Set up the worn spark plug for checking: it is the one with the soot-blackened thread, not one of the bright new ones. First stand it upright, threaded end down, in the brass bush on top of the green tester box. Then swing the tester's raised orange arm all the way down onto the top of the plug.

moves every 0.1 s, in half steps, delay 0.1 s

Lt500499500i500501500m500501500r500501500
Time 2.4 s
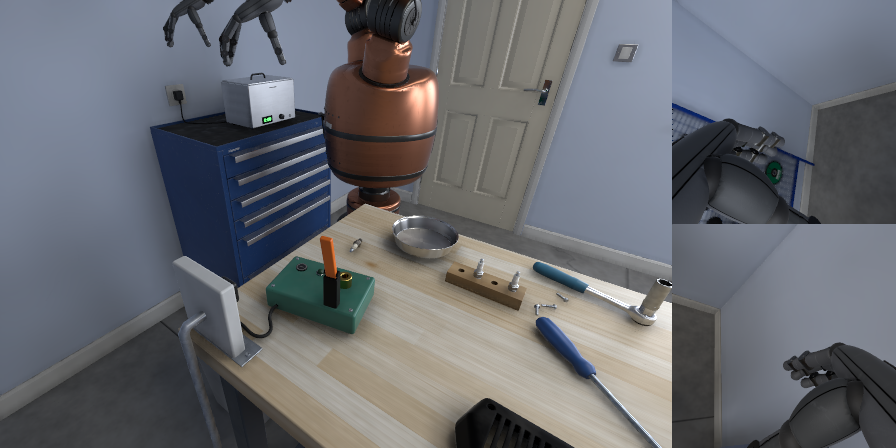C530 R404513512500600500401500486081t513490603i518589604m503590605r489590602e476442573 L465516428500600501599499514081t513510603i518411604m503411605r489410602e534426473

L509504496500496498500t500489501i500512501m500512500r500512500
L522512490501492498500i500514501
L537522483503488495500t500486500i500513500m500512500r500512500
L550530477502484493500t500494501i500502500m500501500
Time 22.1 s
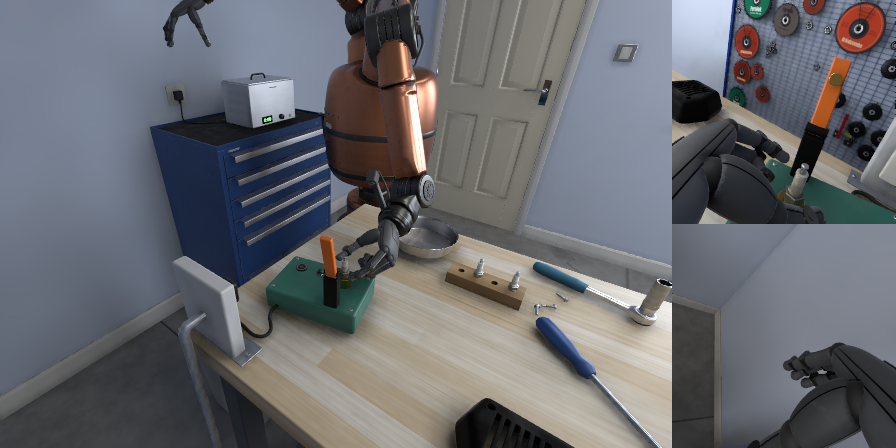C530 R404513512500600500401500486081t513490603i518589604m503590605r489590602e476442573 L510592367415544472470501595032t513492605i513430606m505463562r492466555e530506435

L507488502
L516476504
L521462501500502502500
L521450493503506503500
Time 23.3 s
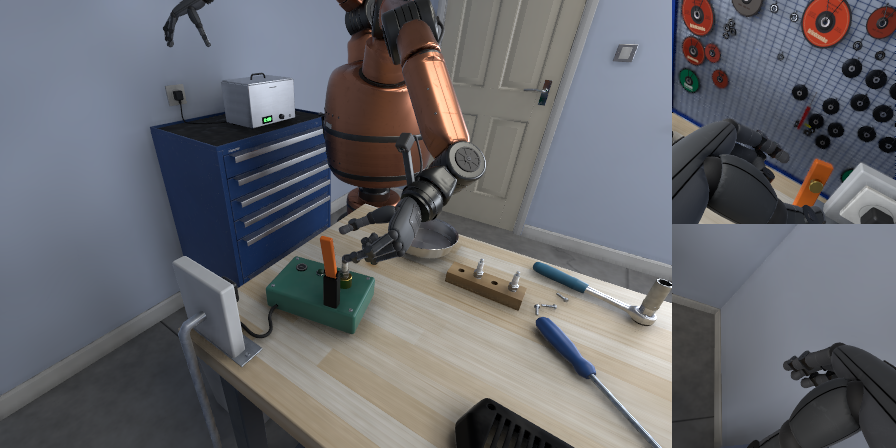C530 R404513512500600500401500486081t513490603i518589604m503590605r489590602e476442573 L508570350407537501495486599032t513492605i513430606m505463562r492466555e539505434

hold
hold
hold
hold
L483500506
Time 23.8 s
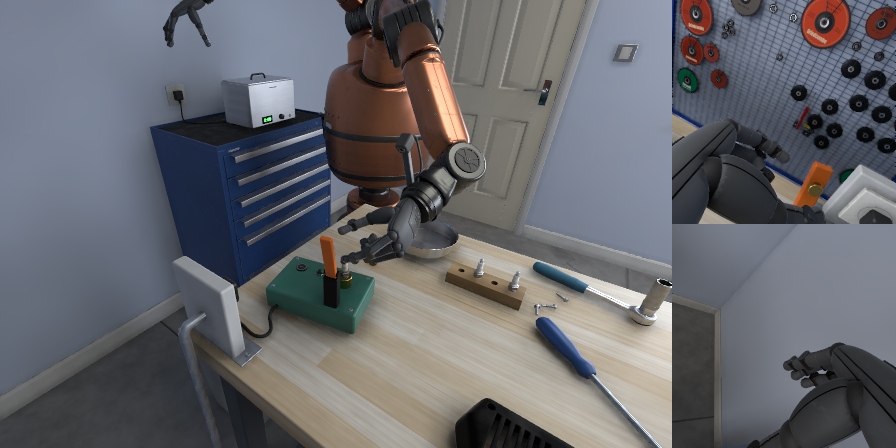C530 R404513512500600500401500486081t513490603i518589604m503590605r489590602e476442573 L508570350407537501495486599032t513492605i513430606m505463562r492466555e539505434

L467500515
L466498521
L478496526
L497492536
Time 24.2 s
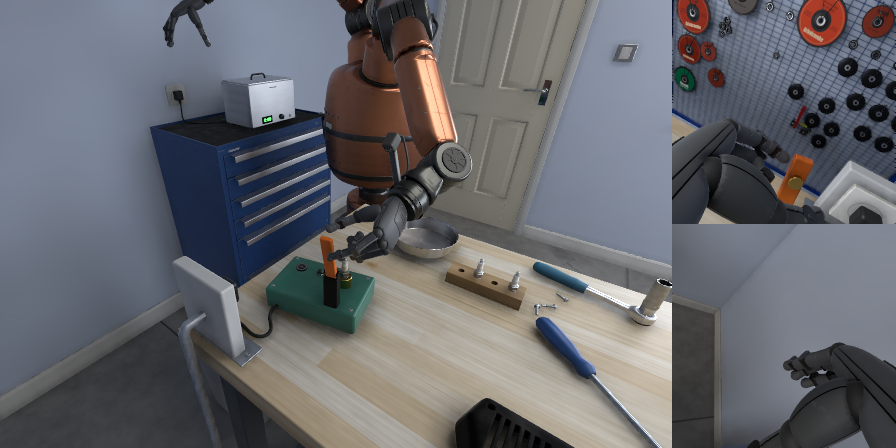C530 R404513512500600500401500486081t513490603i518589604m503590605r489590602e476442573 L502570354407537500495486599032t513492605i513430606m505463562r492466555e534499434

L513490542
L522494548
L525504549e494476501
L524514548e498488500
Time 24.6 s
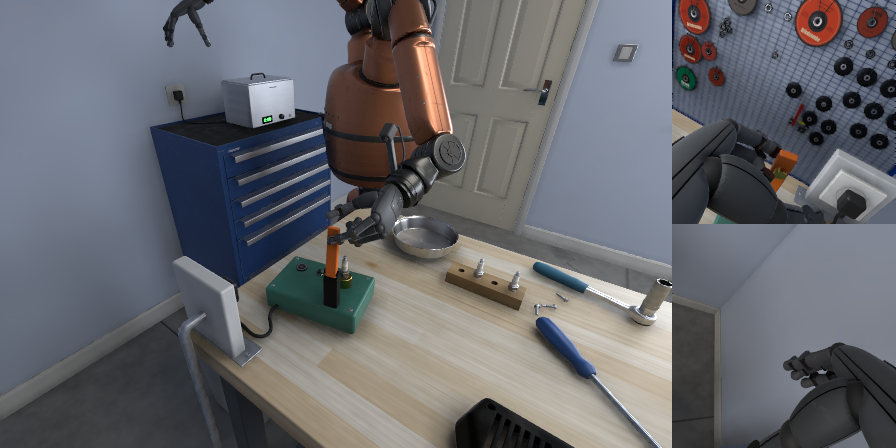C530 R404513512500600500401500486081t513490603i518589604m503590605r489590602e476442573 L504568363407537500495486599032t513492605i513430606m505463562r492466555e533491434

L520524547
L518532539
L516542531
L512536522
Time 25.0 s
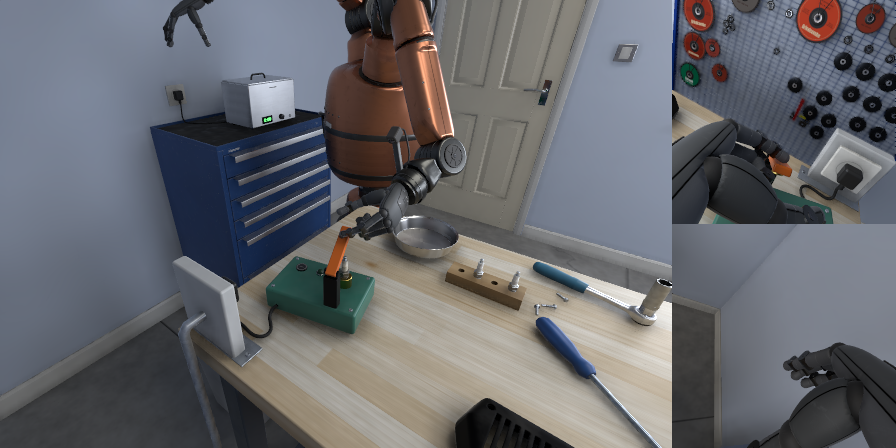C530 R404513512500600500401500486081t513490603i518589604m503590605r489590602e476441573 L508575373407537500495486599032t513492605i513430606m505463562r492466555e534493434

L505528513
L502520508
L503516503
hold
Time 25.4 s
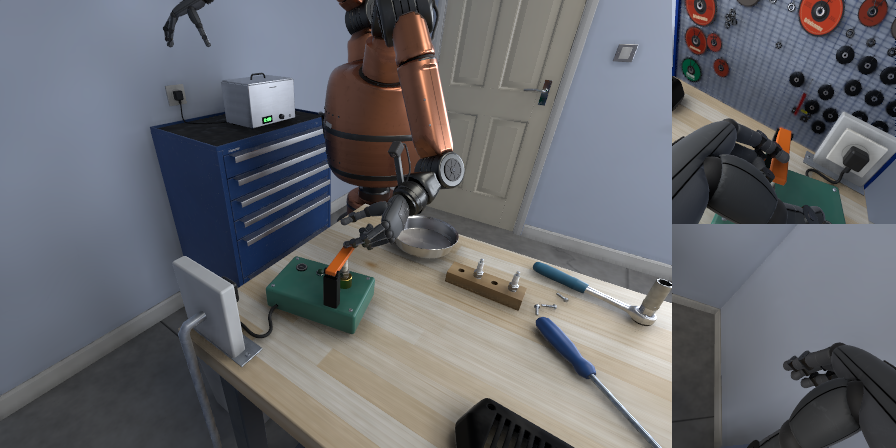C530 R404513512500600500401500486081t513490603i518589604m503590605r489590602e476441573 L510580375407537500495486599032t513492605i513430606m505463562r492466555e535497434

hold
L500502502
hold
L500500502t500506500i498492500
L500486500t500518499i498478497
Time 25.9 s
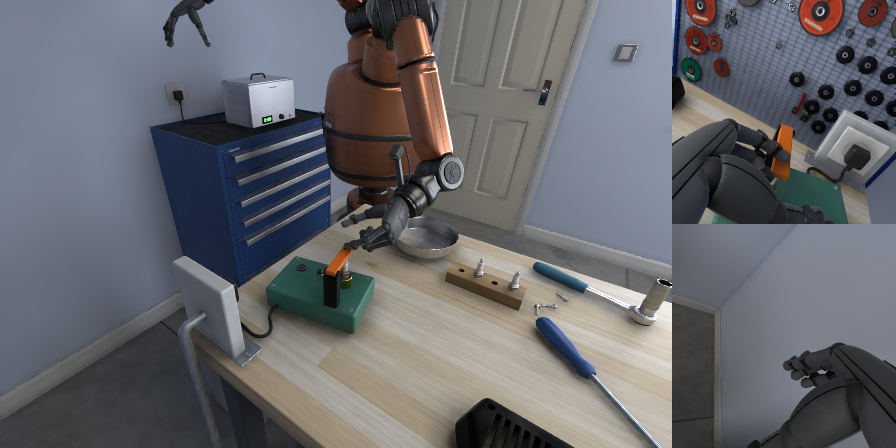C530 R404513512500600500401500486081t513490603i518589604m503590605r489590602e476441573 L510581376407537500495487599033t513493605i514430606m505463562r492466555e535497434

L502468501t500518498i498475495
L508452506i500485496
L516444513i501498500
L533442527i501503502
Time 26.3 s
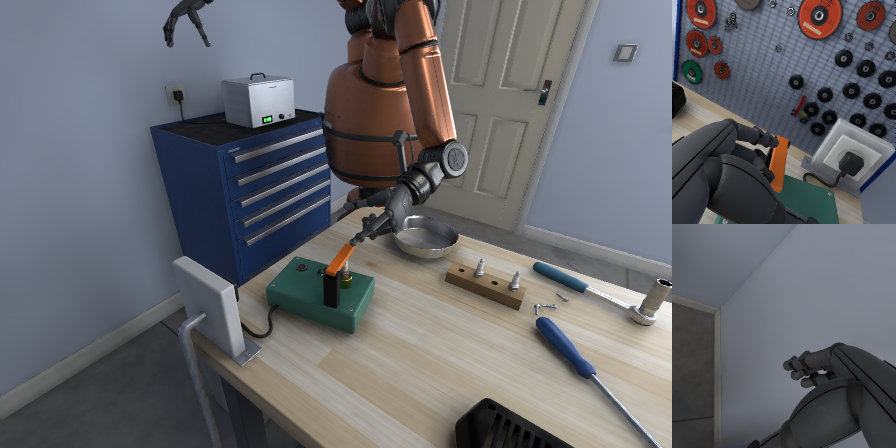C530 R404513512500600500401500486081t513490603i518589604m503590605r489590602e476441573 L512572377407537500495486599062t513510603i512407602m505463562r492466555e535488434

L547448540
L551456541
L546462536i500501500
L536470528
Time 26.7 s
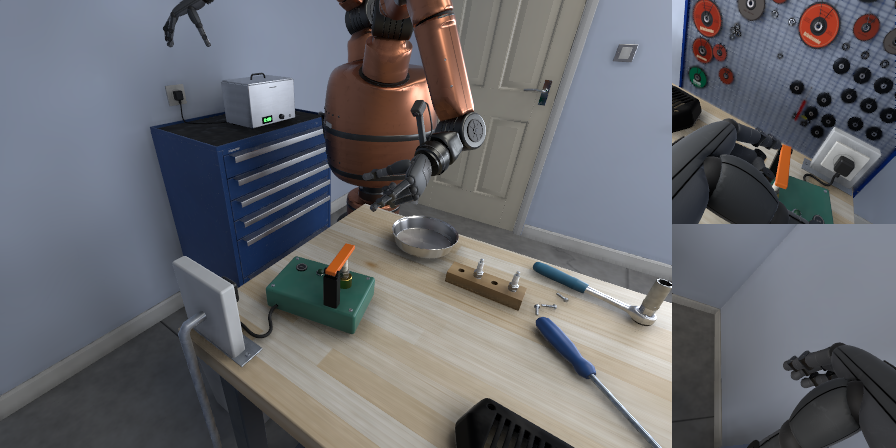C530 R404513512500600500401500486081t513490603i518589604m503590605r489590602e476441573 L522562385407537500495486599061t513510603i513411604m505463562r492466555e539477435

L528478522
L516490513
L505496503
hold
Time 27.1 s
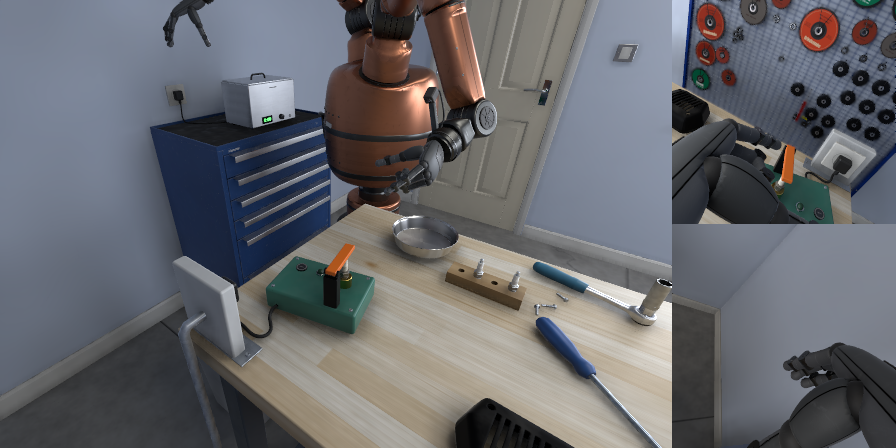C530 R404513512500600500401500486081t513490603i518589604m503590605r489590602e476441573 L525559388407537500495486599061t513510603i513411604m505463562r492466555e541474436

hold
hold
hold
hold
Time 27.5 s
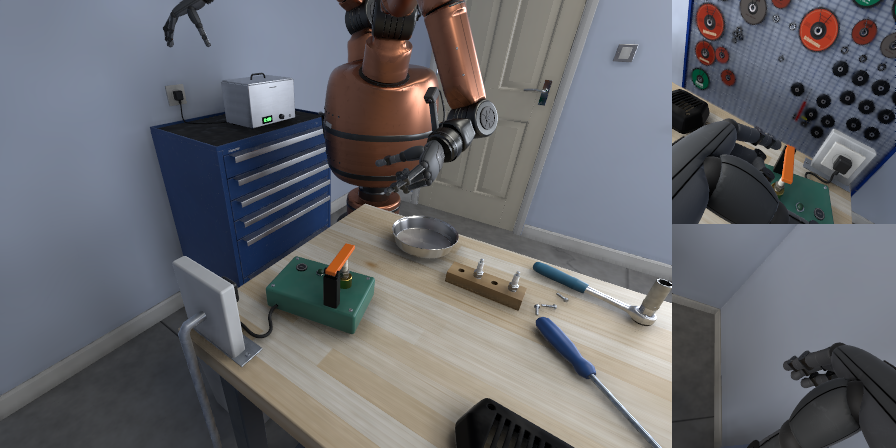C530 R404513512500600500401500486081t513490603i518589604m503590605r489590602e476441573 L525559388407537501495486599061t513510603i513411604m505463562r492466555e541474436

hold
hold
hold
hold
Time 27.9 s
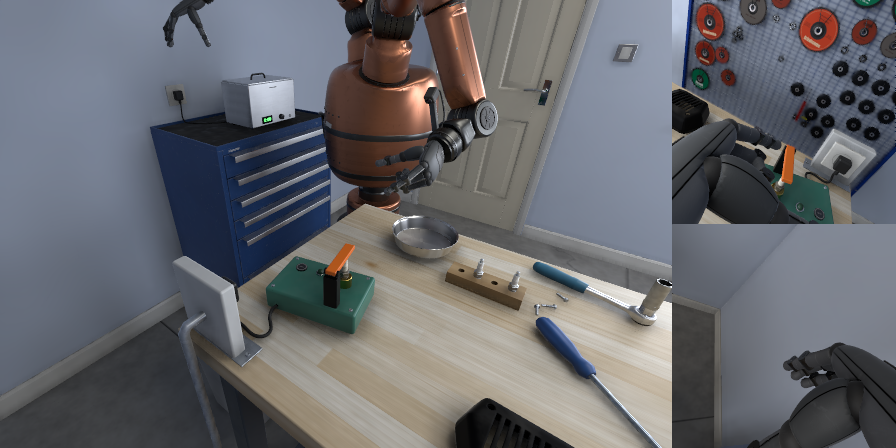C530 R404513512500600500401500486081t513490603i518589604m503590605r489590602e476441573 L525559388407537501495486599061t513510603i513411604m505463562r492466555e541474436

done
